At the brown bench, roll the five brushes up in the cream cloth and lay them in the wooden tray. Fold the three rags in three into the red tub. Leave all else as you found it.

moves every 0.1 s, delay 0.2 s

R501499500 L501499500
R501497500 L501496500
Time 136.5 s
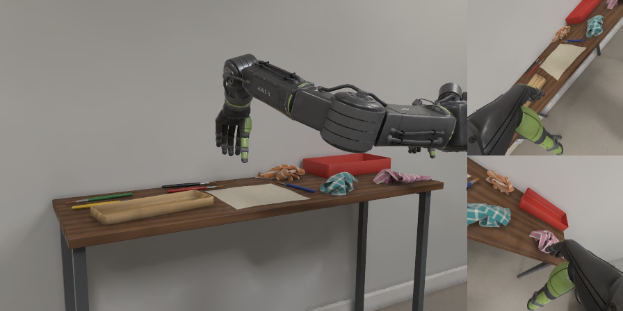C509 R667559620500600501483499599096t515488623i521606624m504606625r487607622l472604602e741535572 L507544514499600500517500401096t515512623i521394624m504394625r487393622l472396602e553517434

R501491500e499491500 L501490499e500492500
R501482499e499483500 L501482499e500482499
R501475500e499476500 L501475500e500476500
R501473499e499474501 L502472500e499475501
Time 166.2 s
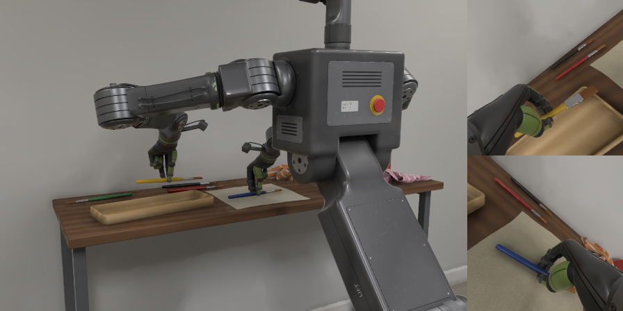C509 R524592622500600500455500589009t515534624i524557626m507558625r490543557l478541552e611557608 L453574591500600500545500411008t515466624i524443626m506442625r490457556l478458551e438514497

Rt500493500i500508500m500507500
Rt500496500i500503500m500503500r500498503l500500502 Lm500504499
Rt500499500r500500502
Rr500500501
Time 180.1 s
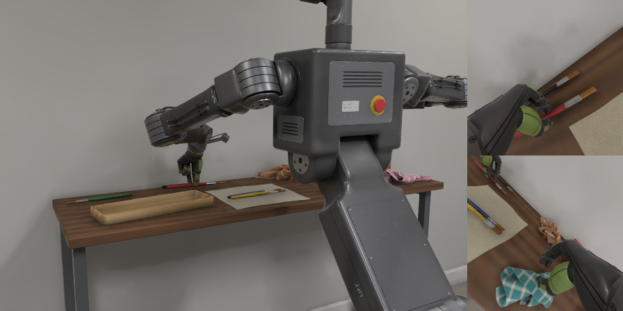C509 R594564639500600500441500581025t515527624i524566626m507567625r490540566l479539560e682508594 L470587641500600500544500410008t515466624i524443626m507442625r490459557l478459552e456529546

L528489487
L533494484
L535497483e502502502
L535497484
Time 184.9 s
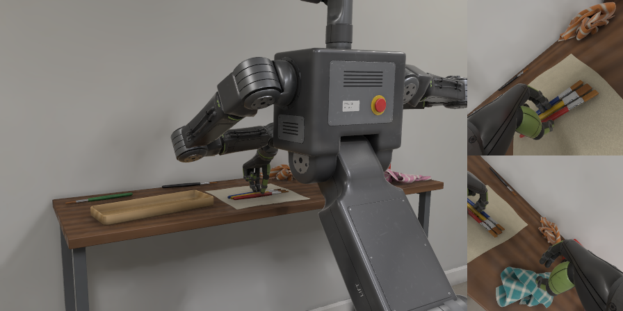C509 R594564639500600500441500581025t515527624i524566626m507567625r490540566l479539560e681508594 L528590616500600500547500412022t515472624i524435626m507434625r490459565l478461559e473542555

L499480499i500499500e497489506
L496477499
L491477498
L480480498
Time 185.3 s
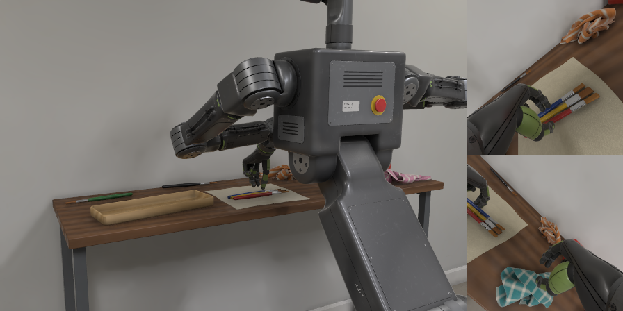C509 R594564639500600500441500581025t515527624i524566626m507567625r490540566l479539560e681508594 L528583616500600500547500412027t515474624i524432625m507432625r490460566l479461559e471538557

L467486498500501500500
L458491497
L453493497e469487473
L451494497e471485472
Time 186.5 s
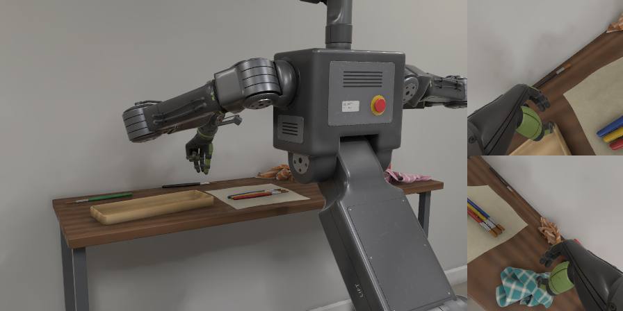C509 R594564639500600500441500581025t515527624i524566626m507567625r490540566l479539560e682508594 L475572614500600499546500411027t515474624i524432625m507432625r490460566l479461559e444523526

L452494497
L452495497
L451498496500501500500
L451502495
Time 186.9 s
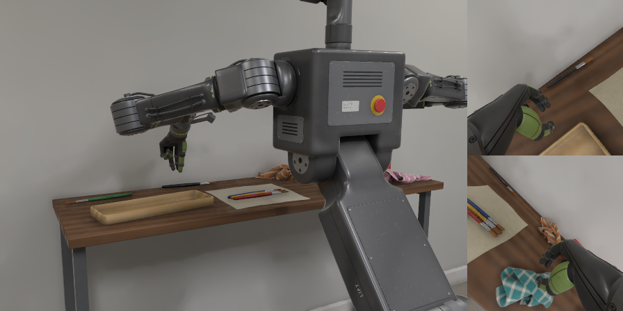C509 R594564638500600500441500581025t515527624i524566626m507567625r490540566l479539560e682508594 L453570614500600500545500411027t515474624i524432625m507432625r490460566l479461559e440519518

L452504494
L452504494501499500500
L452505494
L452506494500499500500
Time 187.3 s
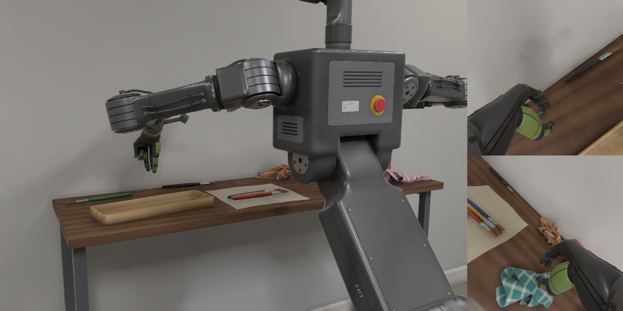C509 R594564638500600500441500581025t515527624i524566626m507567625r490540566l479539560e682508594 L432571612500600500544500410027t515474624i524432625m507432625r490460566l479461559e440518514

L453505495e501499506
L454505495e501498510
L456506495
L462510495
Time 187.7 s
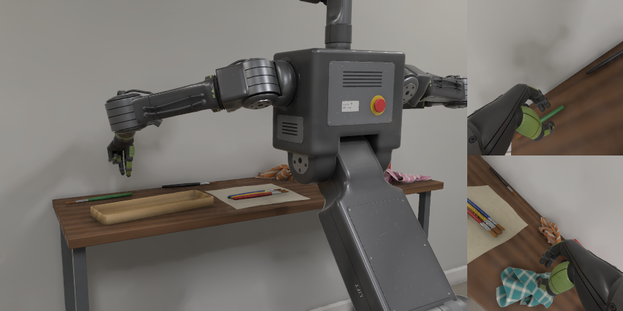C509 R594564638500600500441500581025t515527624i524566626m507567625r490540566l479539560e682508594 L411574610500600500546500411027t515474624i524432625m507432625r490460566l479461559e440518516

L471516495501499500500
L480520496
L487521497
L492519497
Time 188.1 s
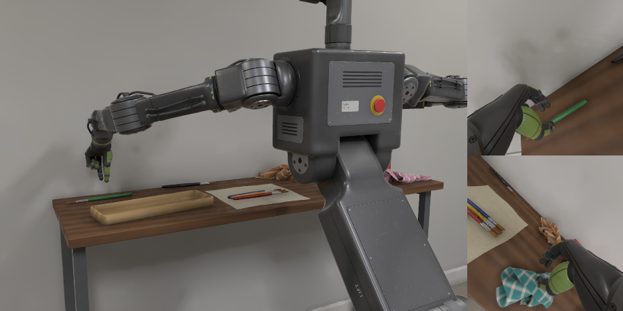C509 R594564638500600500441500581025t515527624i524566626m507567625r490540566l479539560e682508594 L395580609501600500546500411027t515474624i524432625m507432625r490460566l479461559e442521522

L494515497
L497509498
L499503499
hold
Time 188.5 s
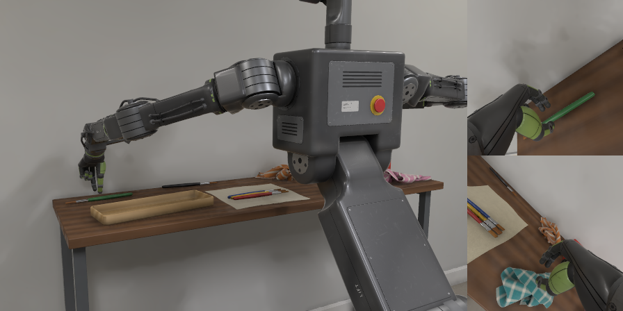C509 R594564638500600500441500581025t515527624i524566626m507567625r490540566l479539560e682508594 L391587608500600500546500411027t515474624i524432625m507432625r490460566l479461559e444524526

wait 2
L500499499
L500500499
L501502499
L501504499
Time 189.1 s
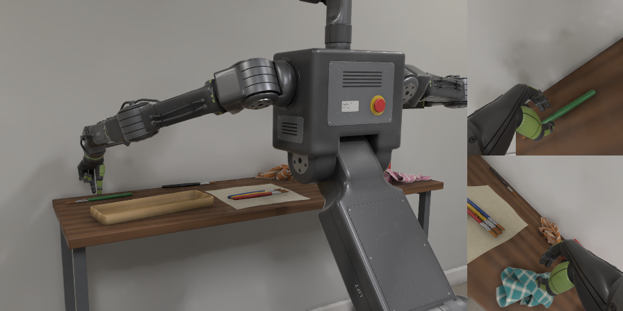C509 R594564638500600500441500581025t515527624i524566626m507567625r490540566l479539560e682508594 L391588608500600500546500411027t515474624i524432625m507432625r490460566l479461559e444524526

L501505499
L501505499
L501504499
L500504499
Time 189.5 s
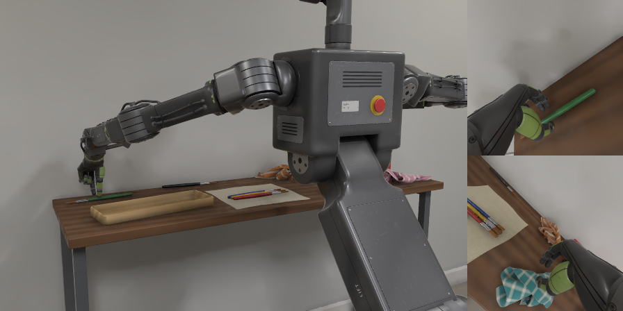C509 R594564638500600500441500581025t515527624i524566626m507567625r490540566l479539560e682508594 L391590608500600500546500411027t515474624i524432625m507432625r490460566l479461559e445525527

L500505499
L501505500500499500500
L501504500
L501504499
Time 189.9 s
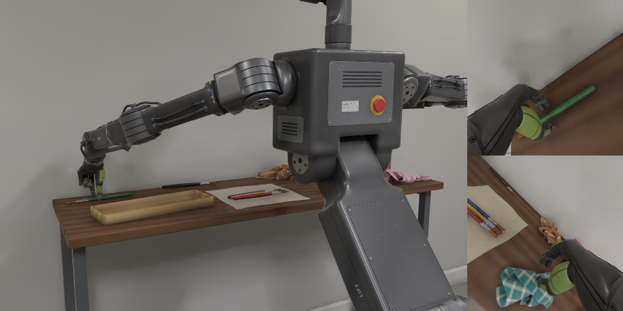C509 R594564638500600500441500581025t515527624i524566626m507567625r490540566l479539560e682508594 L391593608500600500547500411027t515474624i524432625m507432625r490460566l479461559e446527528

L501499499
hold
hold
hold
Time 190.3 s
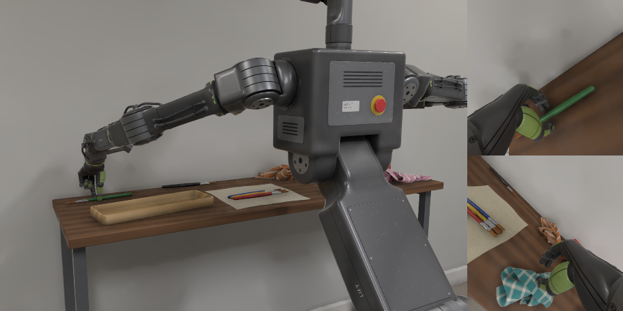C509 R594564638500600500441500581025t515527624i524566626m507567625r490540566l479539560e681508594 L391593608500600500547500412027t515474624i524432625m507432625r490460566l479461559e446527528

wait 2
Lt500495500i500504500m500505500
hold
Lt500495500i500504500m500505500
L500499499t500495500i500504500m500505500
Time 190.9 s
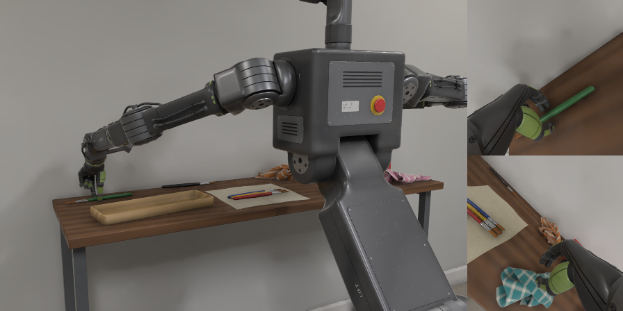C509 R594564638500600500441500581025t515527624i524566626m507567625r490540566l479539560e682508594 L391593608500600500547500412024t515473624i524434625m507434625r490460566l479461559e446527528

Lt500495500i500504500m500505500
Lt500495500i500504500m500505500
Lt500495500i500504500m500505500
Lt500494500i500504500m500505500
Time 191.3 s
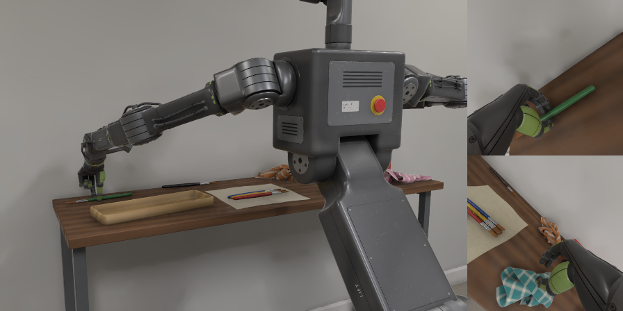C509 R594564638500600500441500581025t515527624i524566626m507567625r490540566l479539560e682508594 L391593608500600500547500412013t515468625i524439625m507440625r490460566l479461559e446527528

Lt500499499i500505500m500500499
Li500505500m500499499
Lt500493498i499501500m499504499
Lt501487497i499502499m499506499r500500498l500500499
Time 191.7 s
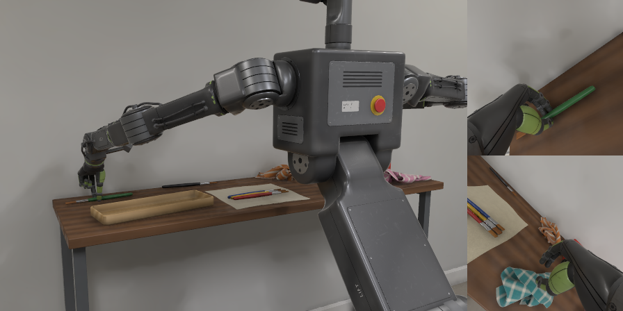C509 R594564638500600500441500581025t515527624i524566626m507567625r490540566l479539560e682508594 L391593608500600500547500412010t515467625i524442626m507442626r490460566l479461559e446527528

Lt502482495i498504497m499508497r500500497l500500497
Li499506497l501500497
Lm500508496r500500497
Lr500500497l501499498
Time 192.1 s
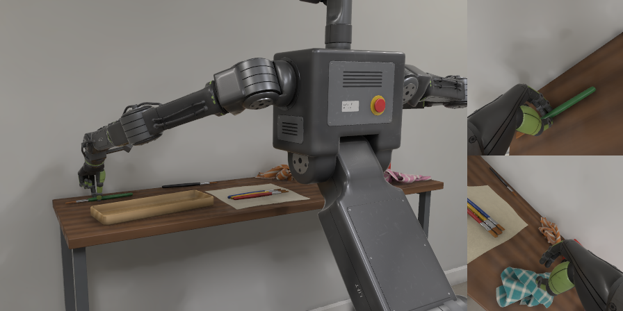C509 R594564638500600500441500581025t515527624i524566626m507567625r490540566l479539560e682508594 L391593608500600500547500412007t515465625i523443625m506443626r490460564l479461557e446527528

Ll500500498
Lr500500497l500500498
Lm499508496l500500498
L501498499
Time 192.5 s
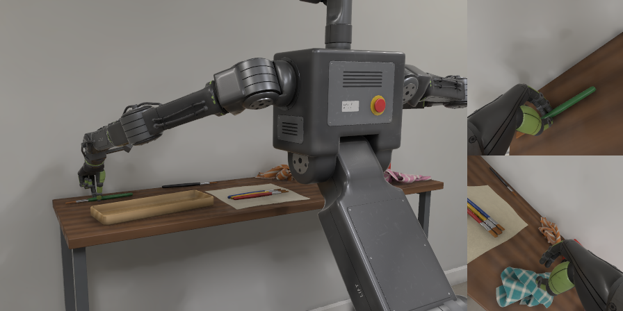C509 R594564638500600500441500581025t515527624i524566626m507567625r490540566l479539560e682508594 L391593608500600500547500412007t515465625i524443625m507443626r490460560l479461554e446527528

L501493499r500499497l500499498
L500487499
L500480500
L502476499
L504472499t501485495r499499499l500499499
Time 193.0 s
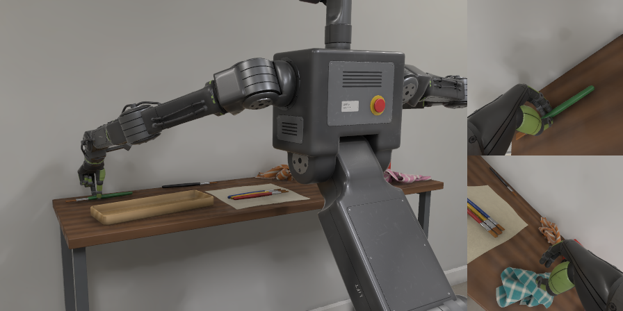C509 R594564638500600500441500581025t515527624i524566626m507567625r490540566l479539560e682508594 L391590608500600500547500412007t515465625i524443625m506443625r490459557l479460552e444525526

L510473501
L522479503
L534486504499500500500r500498499
L542491505
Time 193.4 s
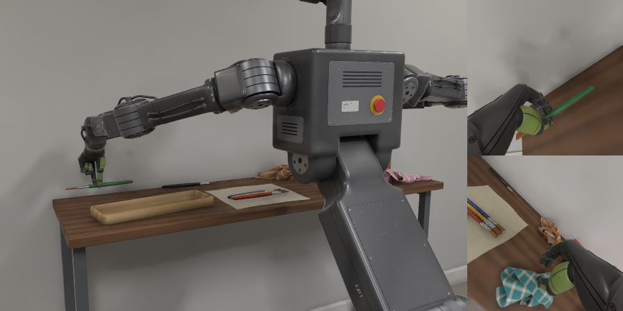C509 R594564638500600500441500581025t515527624i524566626m507567625r490540566l479539560e682508594 L394579608500600500547500412007t515465625i524443625m506443625r490458556l478459551e442521520

L546493505
L547494505500500500500e498497491
L547494506e499497495
L547493507e500499500
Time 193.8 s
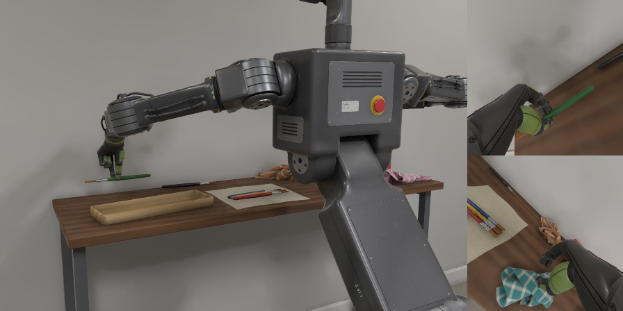C509 R594564638500600500441500581025t515527624i524566626m507567625r490540566l479539560e682508594 L413576611500600500547500412007t515465625i524443625m506443625r490457556l478459551e440519515

L547493506500499500500e501502504
L547494506e501501505
L547494506
L547495506
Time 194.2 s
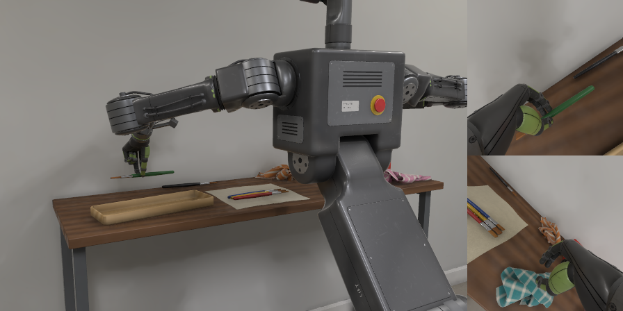C509 R594564638500600500441500581025t515527624i524566626m507567625r490540566l479539560e681508594 L433574613500600500548500412007t515465625i524443625m506443625r490457556l478459551e440519515

L547496505
L548499504
L548501504
L547503503
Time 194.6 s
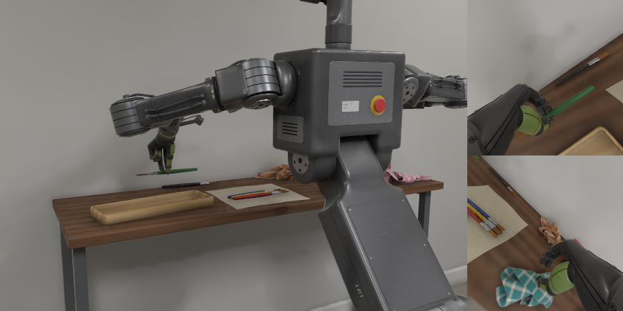C509 R594564638500600500441500581025t515527624i524566626m507567625r490540566l479539560e681508594 L454572616500600500548500412007t515465625i524443625m506443625r490457556l478459551e442522521

L547504503
L547505503500499500500m500509496e512509525
L548504503e514508527
L547503503e516509528
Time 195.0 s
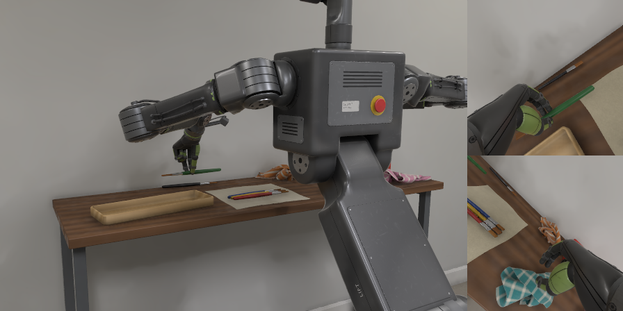C509 R594564639500600500441500581025t515527624i524566626m507567625r490540566l479539560e681508594 L474574617500600500548500412007t515465625i524443625m506443625r490457556l478459551e447526531

L547504502
L547504502
L547503502
L545504502499499500500
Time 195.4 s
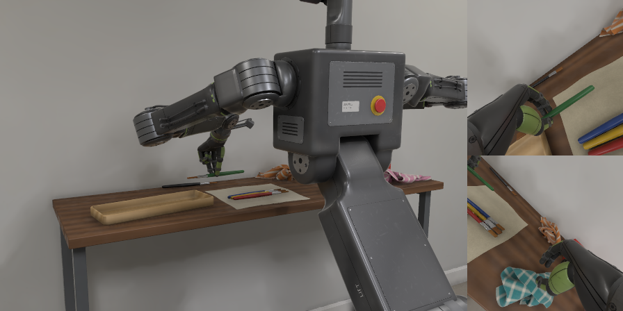C509 R594564639500600500441500581025t515527624i524566626m507567625r490540566l479539560e682508594 L495576619500600500548500412006t515465625i524443625m507444625r490457556l478459551e454531542

L542506502
L536508502500500500500e523508520
L529510501e519506515
L522512500
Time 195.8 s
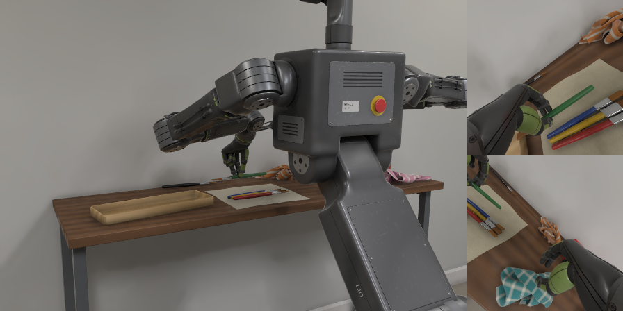C509 R594564639500600500441500581025t515527624i524566626m507567625r490540566l479539560e681508594 L514578620500600499549499413006t515465625i524443625m507444625r490457556l478459551e466536553

L517513500
L513511500
L509507499
L504503499
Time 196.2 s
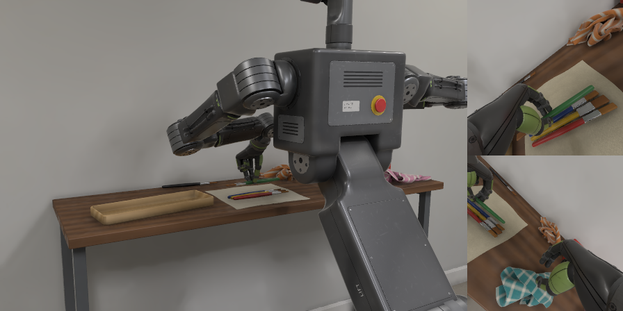C509 R594564639500600500441500581025t515527624i524566626m507567625r490540566l479539560e681508594 L524584620500600499549500413006t515465625i524443625m507444625r490457556l478459551e472539556

hold
hold
hold
L499501499
L499503499
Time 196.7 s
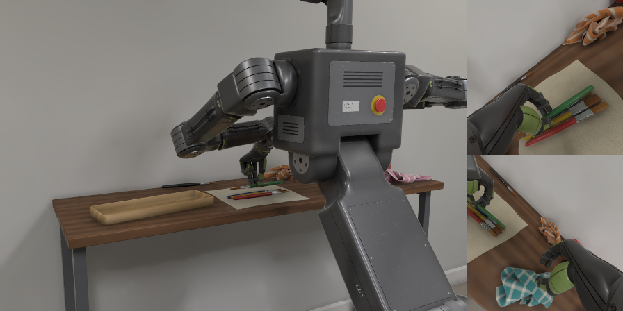C509 R594564639500600500441500581025t515527624i524566626m507567625r490540566l479539560e681508594 L525585620500600500549500413006t515465625i524443625m507444625r490457556l478459551e473540557

L499504499
L499505499
L499505499
L499505499
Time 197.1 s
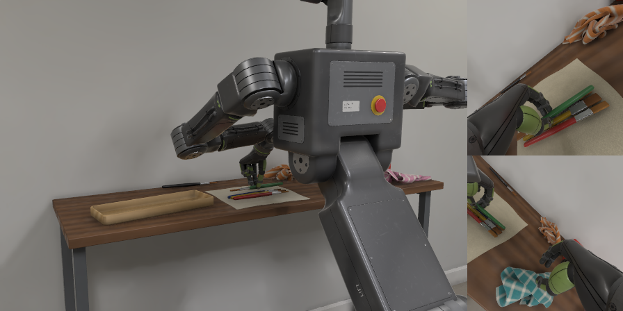C509 R594564639500600500441500581025t515527624i524566626m507567625r490540566l479539560e681508594 L525588620500600500549500413006t515465625i524443625m507444625r490457556l478459551e473541556

L499504499501499500500t500486496i499505499m498509496
L499503498
hold
L500499499t501489497i499503499m500507497
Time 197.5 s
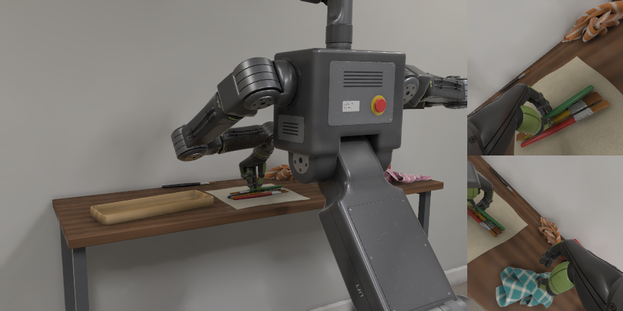C509 R594564639500600500441500581025t515527624i524566626m507567625r490540566l479539560e681508594 L525590621500600500550500413005t515464625i524443625m506445625r490457556l478459551e473542555

Lt501492498i500502499m500504498r500501502l500500501
Lr500501503l501501502
hold
hold
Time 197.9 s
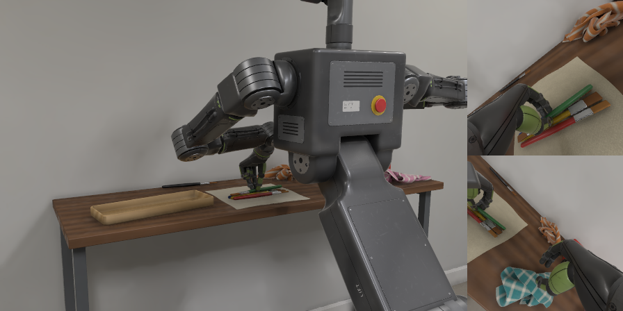C509 R594564639500600500441500581025t515527624i524566626m507567625r490540566l479539560e681508594 L525589621500600500550500413005t515465625i524443625m506445625r490458557l478459552e473542555

Lr500501502l500500502
Lt500493498i499501499m500503498r500501501l500500501
Lt500498500i500501500m500501500r499500500
Lt500501500i500499500m500499500r500499499l500500499
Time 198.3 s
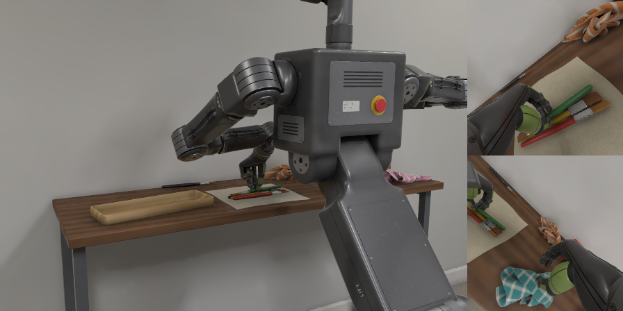C509 R594564639500600500441500581025t515527624i524566626m507567625r490540566l479539560e681508594 L525589621500600500550500413005t515464625i524443625m506445625r490459560l478460554e473542556

Lt500503500i500497500m500497500
Lt500505500i500495500m500495500
Lt500507499i500493500m500491500r500500502l500500502
Lt500505499i500496500l500500502
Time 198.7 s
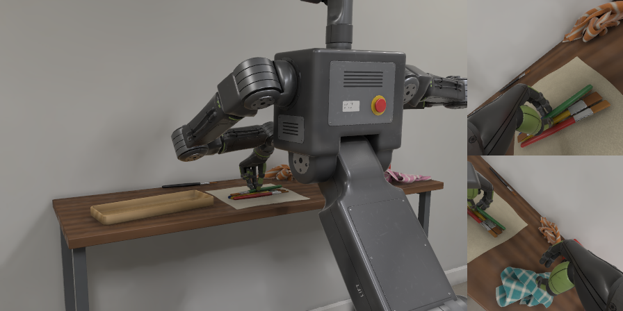C509 R594564639500600500441500581025t515527624i524566626m507567625r490540566l479539560e681508594 L525590621500600500550500413011t515468625i524440625m506442625r490458559l478460553e473542555

Lt500502499m500496500r500503504
Lt500499500m500499501r500502504l500500502
Li500499500
Lr500500502
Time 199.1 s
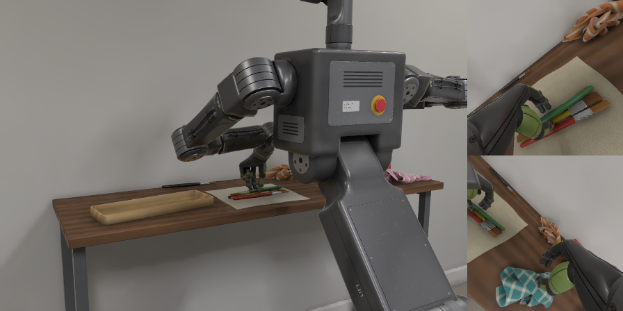C509 R594564639500600500441500581025t515527624i524566626m507567625r490540566l479539560e681508594 L525590621500600500550500413020t515472624i524436625m506436625r490460563l478460555e473542555

Lr500500502l500500502
Lr500500502
Lt500502500i500498501m500498500
L499494498l501501502
L499489498i500499500
L498483500
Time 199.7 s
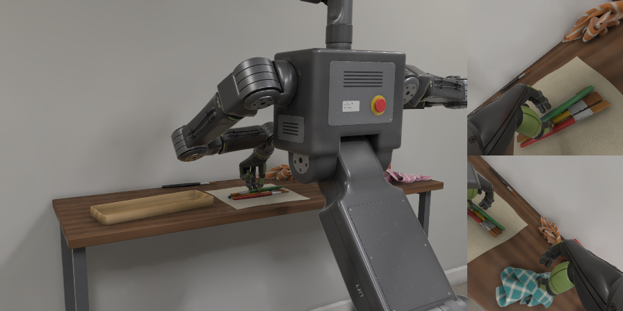C509 R594564639500600500441500581025t515527624i524566626m507567625r490540566l479539560e681508594 L525589621500600500550500413022t515472624i524434625m506435626r490460566l478460558e473542556

L497479501
L489480504501501500500
L481485508502502501500
L472490512503502502500
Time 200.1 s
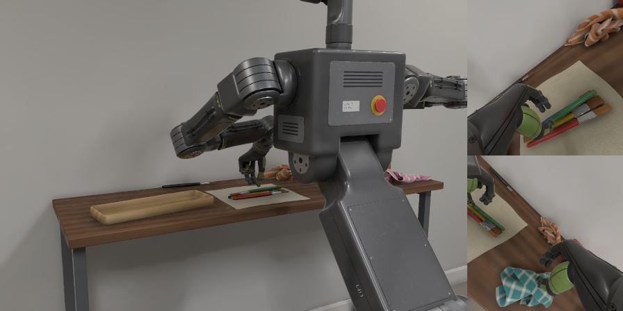C509 R594564639500600500441500581025t515527624i524566626m507567625r490540566l479539560e681508594 L524582621500600501549500413023t514473624i524434625m506434626r490460566l479461560e471538556

L467494514504502502500e483489491
L465496515504502502500
L465496515504501502500
L465497515504501502500
